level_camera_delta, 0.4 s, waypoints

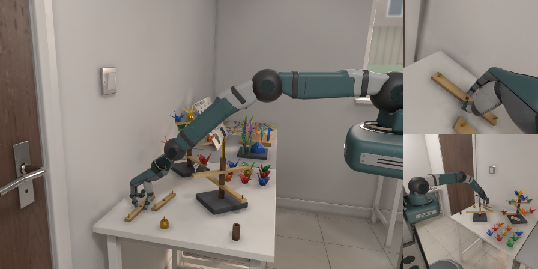R -197 491 984, -2 100 -7, -96 0 29, 7, tips 15 30 124, 16 61 125, 7 43 71. Base. Camera 506, 1 23 97, 100 -3 0

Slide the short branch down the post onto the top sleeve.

R506449513500502500493t501508498i501493499m500500495 B500500500
